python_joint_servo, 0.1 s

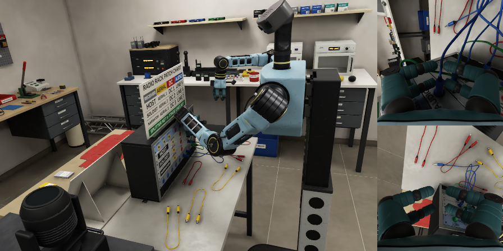R joints 112 85 -107 120 93 -87 -80, 411 -350 1101, 9 4 -99, -41 91 0, 17, tips 19 -17 108, 19 16 108, -19 16 108, -19 -16 108. L joints 39 -11 -37 66 -127 68 130, 505 -188 997, 5 -77 -64, -4 64 -77, 8, tips 19 13 108, 19 -12 108, -19 -15 108, -19 14 108. Torso joints 803. Base. Camera -21 1137 1607, 36 -85 -38, -93 -36 -8
right.servo_j([1.951, 1.480, -1.867, 2.086, 1.621, -1.522, -1.392])
right.gripper.move(0.017)
right.move_thumb(0.019, -0.017, 0.108)
right.move_index(0.019, 0.016, 0.108)
right.move_middle(-0.019, 0.016, 0.108)
right.move_ring(-0.019, -0.016, 0.108)
left.servo_j([0.673, -0.185, -0.654, 1.156, -2.219, 1.189, 2.267])
left.gripper.move(0.008)
left.move_thumb(0.019, 0.013, 0.108)
left.move_index(0.019, -0.012, 0.108)
left.move_middle(-0.019, -0.015, 0.108)
left.move_ring(-0.019, 0.014, 0.108)
torso.move(0.803)
base.move(0.000, 0.000, 0.000)

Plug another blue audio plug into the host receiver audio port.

right.servo_j([1.951, 1.479, -1.867, 2.085, 1.622, -1.523, -1.392])
right.gripper.move(0.018)
right.move_thumb(0.019, -0.017, 0.109)
right.move_index(0.019, 0.017, 0.109)
right.move_middle(-0.019, 0.017, 0.109)
right.move_ring(-0.019, -0.017, 0.109)
left.servo_j([0.672, -0.185, -0.654, 1.155, -2.219, 1.188, 2.267])
left.gripper.move(0.026)
left.move_thumb(0.019, 0.021, 0.110)
left.move_index(0.019, -0.020, 0.109)
left.move_middle(-0.019, -0.019, 0.109)
left.move_ring(-0.019, 0.020, 0.109)
